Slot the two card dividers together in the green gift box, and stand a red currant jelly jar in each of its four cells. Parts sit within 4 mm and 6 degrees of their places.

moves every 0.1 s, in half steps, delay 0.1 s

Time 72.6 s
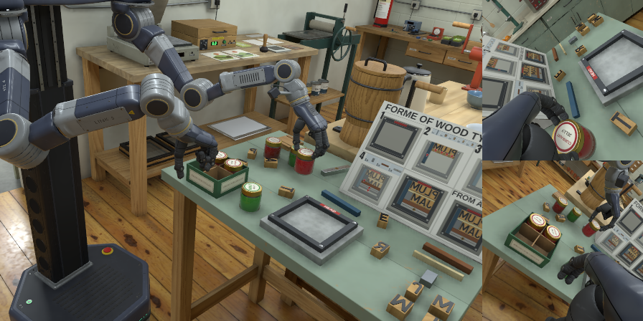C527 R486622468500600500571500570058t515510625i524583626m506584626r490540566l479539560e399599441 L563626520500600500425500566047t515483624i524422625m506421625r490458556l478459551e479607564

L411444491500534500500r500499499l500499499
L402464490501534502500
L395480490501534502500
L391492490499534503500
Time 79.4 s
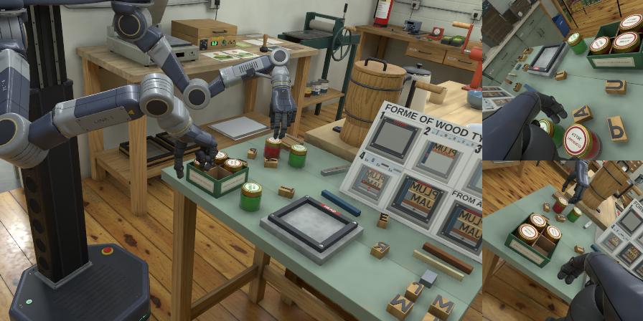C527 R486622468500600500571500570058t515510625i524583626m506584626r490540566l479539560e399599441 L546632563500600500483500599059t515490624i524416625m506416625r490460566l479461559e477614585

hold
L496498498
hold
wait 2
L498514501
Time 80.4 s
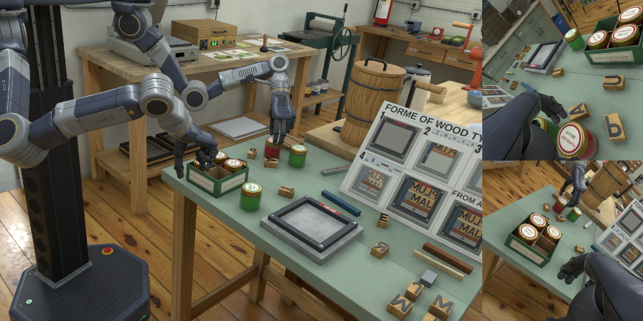C527 R486622468500600500571500570058t515510625i524583626m506584626r490540566l479539560e399599441 L546638562500600500483500599059t515490624i524416625m506416625r490460566l479461559e475615585

hold
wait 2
Lt500495500i500505500m500505500
hold
Lt500495500i500505500m500505500
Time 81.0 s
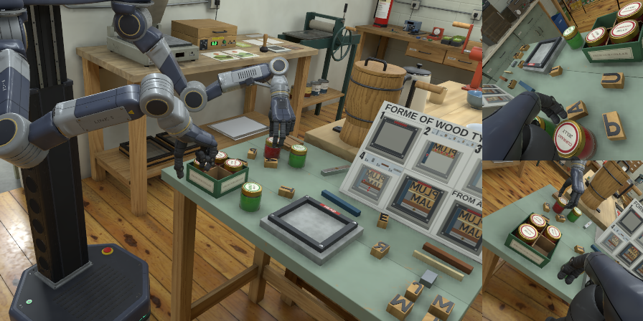C527 R486622468500600500571500570058t515510625i524583626m506584626r490540566l479539560e399599441 L546640562500600500483500599057t515489624i524417625m506417625r490460566l479461559e475616585

Lt500501500i500505500m500505500
Li500505500m500502500
Lt501483498i499507499m500507498r500500499l500500499
Lt503464492i499514498m500514496r500500497l500500497
Lt504451484i498521495m500520493
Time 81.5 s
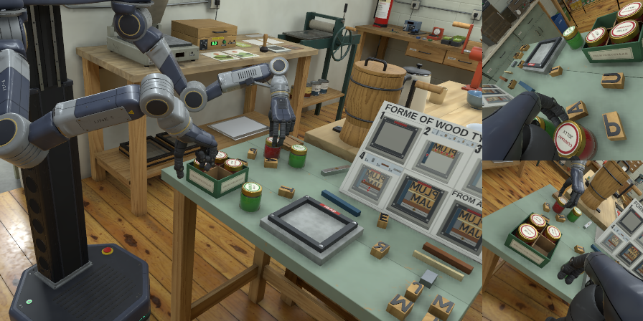C527 R486622468500600500571500570058t515510625i524583626m506584626r490540566l479539560e399599441 L546640562500600500483500599050t515488624i524423625m506423625r490460566l479461559e475616585

Lt504454484m500521493r500500497
Lt504453483i497525494m499524492r500500497l501499498
Ll501499498
Lt505454483r500500497l501499498
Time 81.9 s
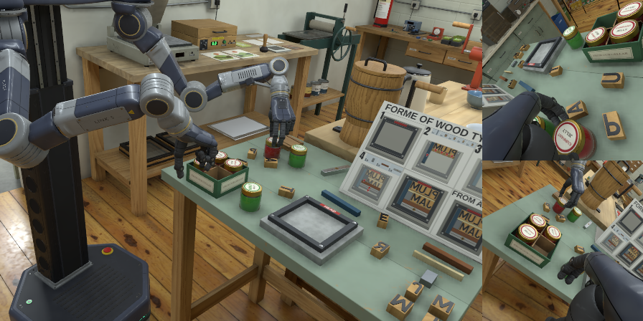C527 R486622468500600500571500570058t515510625i524583626m506584626r490540566l479539560e399599441 L546640562500600500483500599047t515484624i524423625m506423625r490460562l479460556e475616585

Lr500500497l500500498
hold
L497486499r500499497l500500498
L496464498
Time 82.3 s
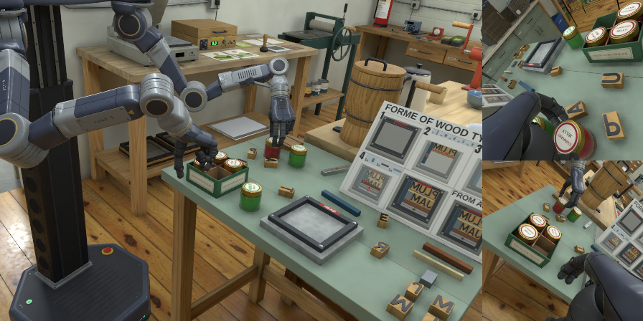C527 R486622468500600500571500570058t515510625i524583626m506584626r490540566l479539560e399599441 L546640562500600500483500599047t515485624i524423625m505423625r490460559l479460554e475616585

L487440487
L473424470500502500500r499499499l500499499
L462420453500504500500
L456426443500504500500
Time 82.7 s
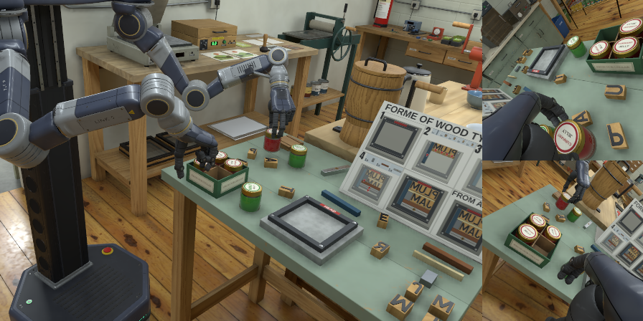C527 R486622468500600500571500570058t515510625i524583626m506584626r490540566l479539560e399599441 L543629559500600500484500599047t515485624i523423626m505423625r490459557l479459552e477614583

L450442435500504500500r500498499l500499499
L445460426498506501500
L441476421498506501500
L440488420500504500500
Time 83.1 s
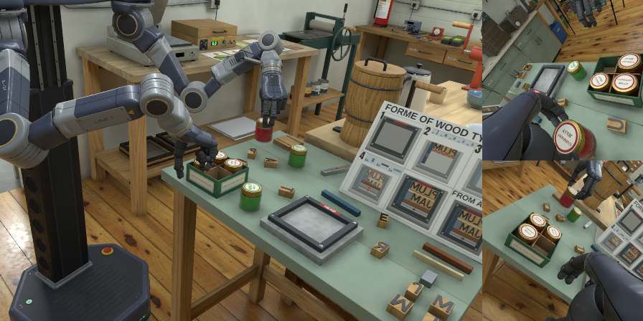C527 R486622468500600500571500570058t515510625i524583626m506584626r490540566l479539560e399599441 L533616545500600500487500599047t515485624i523423626m505423625r490457556l478458551e476614576

L438496419500504500500
L438498419500504500500
L439500421498504501500
L439500421498504501500
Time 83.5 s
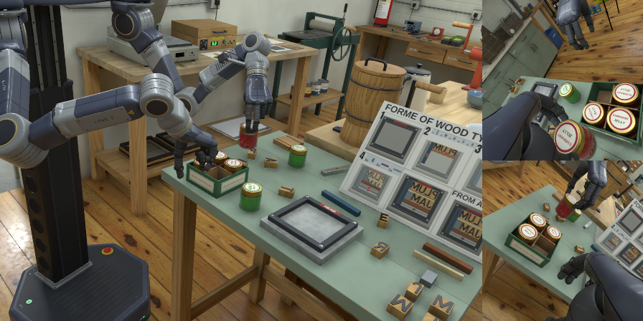C527 R486622468500600500571500570058t515510625i524583626m506584626r490540566l479539560e399599441 L520615527500600500491500600047t515485624i523423626m505423625r490457556l478458551e470618569

L440506420500504500500
L442514423500504500500e469510470
L449518433500504500500
L461516451498504501500
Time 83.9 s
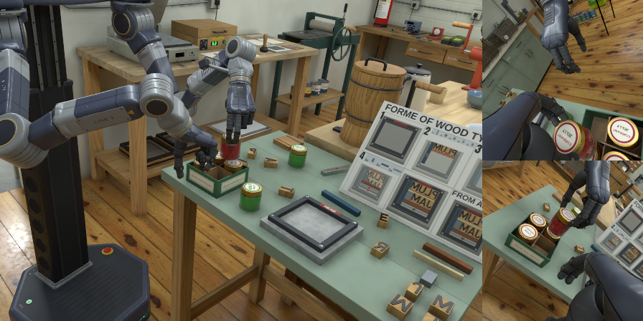C527 R486622468500600500571500570058t515510625i524583626m506584626r490540566l479539560e399599441 L507617509500600500494500600047t515485624i523423626m505423625r490457556l478458551e464620563

L475512473
L489504490
L497498499499500498500
hold
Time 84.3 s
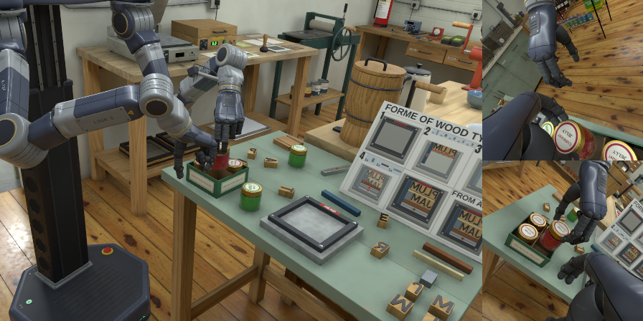C527 R486622467500600500571500570058t515510625i524583626m506584626r490540566l479539560e399599441 L501620501500600500495500600047t515485624i523423626m505423625r490457556l478458551e460622561

hold
hold
hold
L501498504
hold
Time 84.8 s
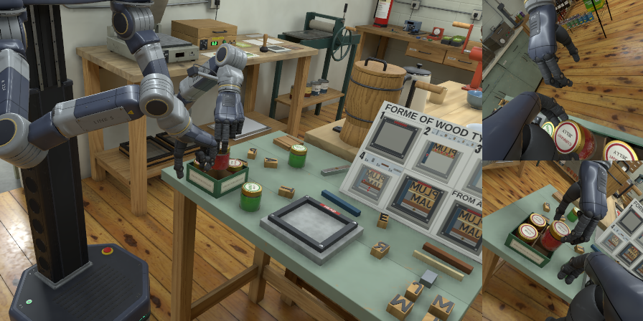C527 R486622467500600500571500570058t515510625i524583626m506584626r490540566l479539560e399599441 L502620501500600500495500600047t515485624i523423626m505423625r490457556l478458551e460622561

hold
hold
L497506502
L497514502
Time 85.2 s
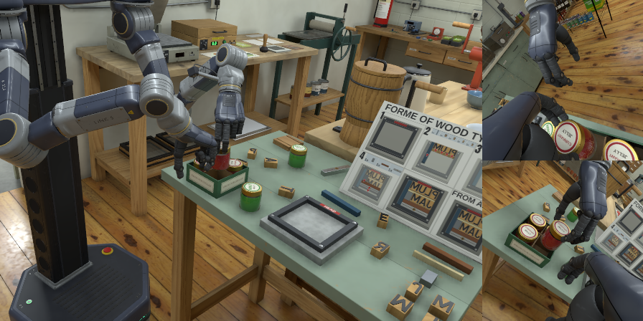C527 R486622467500600500571500570058t515510625i524583626m506584626r490540566l479539560e399599441 L502620502500600500495500600047t515485624i523423626m505423625r490457556l478458551e460622562

L497518502
L498520501
L498522501
L498528501
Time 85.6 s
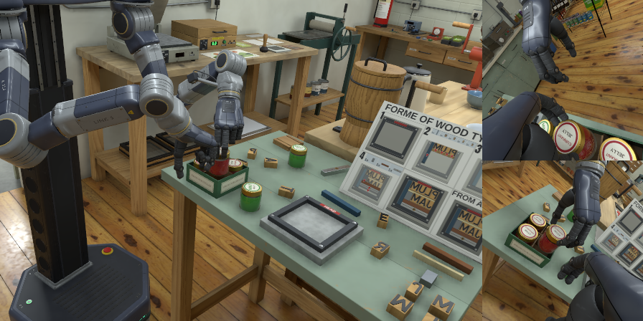C527 R486622467500600500571500570058t515510625i524583626m506584626r490540566l479539560e399599441 L502625502500600500495500600047t515485624i523423626m505423625r490457556l478458551e458623563

L498534501
L498536501
L498536504
L498534504t504454482i498525493m501523492
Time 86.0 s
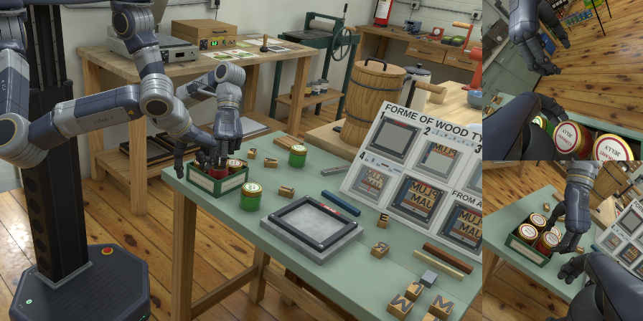C527 R486622467500600500571500570058t515510625i524583626m506584626r490540566l479539560e399599441 L502633502500600500496500600047t515485624i523423626m505423625r490457556l478458551e455626565

L498526501
L498516501
L498506501
hold
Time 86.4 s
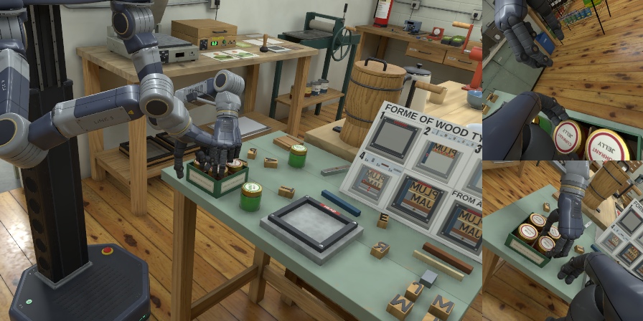C527 R486622467500600500571500570058t515510625i524583626m506584626r490540566l479539560e399599441 L502639502500600500495500600047t514485624i525423625m507423625r490457556l478458551e452628567

hold
L498498501t503464490i497519496m499518495
Lt501487498i499506499m500506499
Lt500501500i500499500m500499500
Lt500502500i500498500m500498500
Lt500503500i500497500m500497500
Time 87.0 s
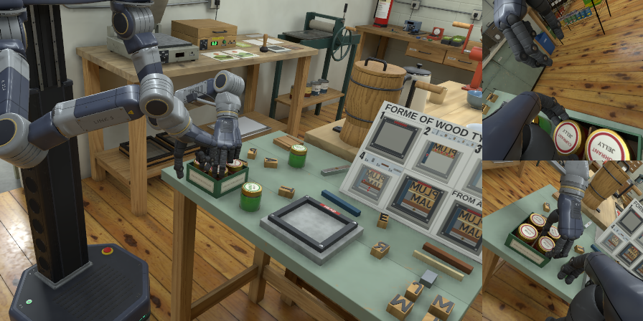C527 R486622467500600500571500570058t515510625i524583626m506584626r490540566l479539560e399599441 L502639502500600500495500600050t514487624i525422625m507421625r490457556l478458551e452628568

Lt500503500i500496500m500496500
Lt501506500i500493500m500493500r500502504l501502503
Lt501503500i499496500m500496500r500501503l501503504
Lt501501500i499499500m499500500r500502507l500502504
Lt500498500r500501504
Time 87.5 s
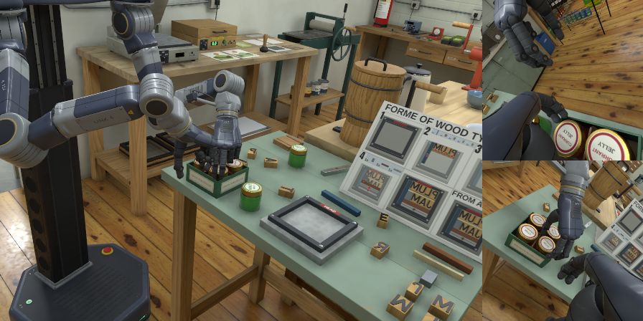C527 R486622467500600500571500570058t515510625i524583626m506584626r490540566l479539560e399599441 L502639502500600500495500600062t515492624i525415625m507415625r490458558l479460553e452628567

Lt500498500l500500502
Lr500500502
L498496501r500500502l501500502
L496476505r500500502
L494454513r500500502l500500502
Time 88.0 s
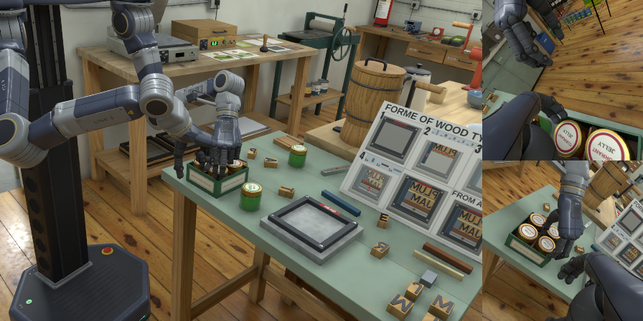C527 R486622467500600500571500570058t515510625i524583626m506584626r490540566l479539560e399599441 L502638502500600500495500600059t515490624i524416625m506417625r490459563l478460556e452628567

L487444539l500500502
L479442564
L476440573r500501501
L477444570501500502500
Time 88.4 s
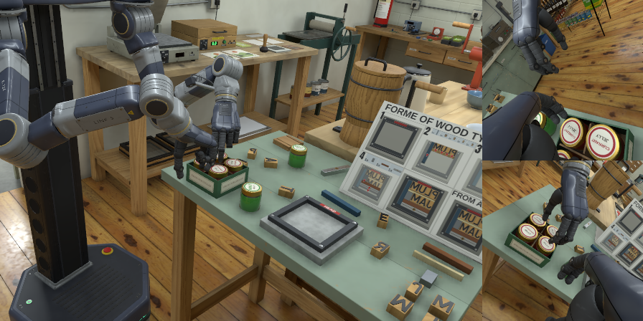C527 R486622467500600500571500570058t515510625i524583626m506584626r490540566l479539560e399599441 L500629507501600500495501600059t515490624i524416625m506417625r490459565l478460559e454627568

L481454555
L489468538e523494514
L493482519e520496516
L495494508
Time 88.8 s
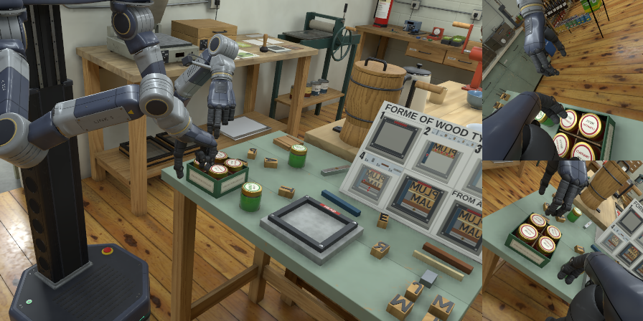C527 R486622468500600500571500570058t515510625i524583626m506584626r490540566l479539560e399599441 L496617521500600499495501600059t515490624i524416625m506417625r490460566l478460559e457626570

hold
hold
hold
hold
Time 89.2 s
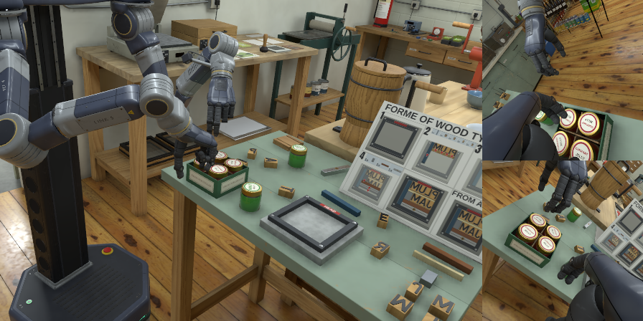C527 R486622467500600500571500570058t515510625i524583626m506584626r490540566l479539560e399599441 L495617522500600500495500600059t515490624i524416625m506417625r490460566l478460559e458626571

hold
hold
hold
hold
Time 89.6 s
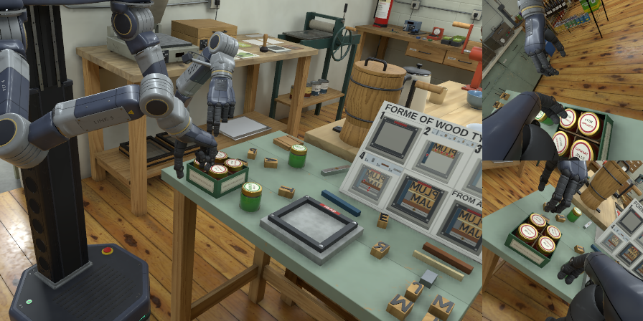C527 R486622468500600500571500570058t515510625i524583626m506584626r490540566l479539560e399599441 L495617522500600500495500600059t515490624i524416625m506417625r490460566l478460559e458626571

hold
hold
hold
hold
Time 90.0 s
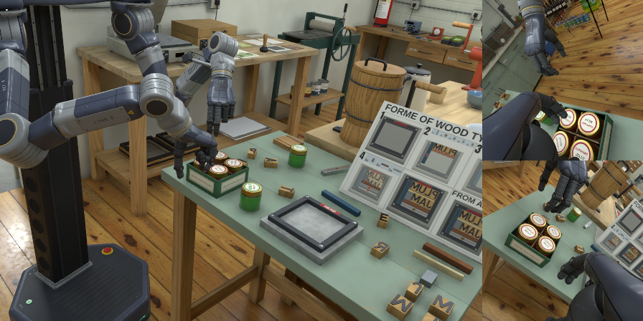C527 R486622468500600500571500570058t515510625i524583626m506584626r490540566l479539560e399599441 L495617522500600500495500600059t515490624i524416625m506417625r490460566l478460559e458626571

done
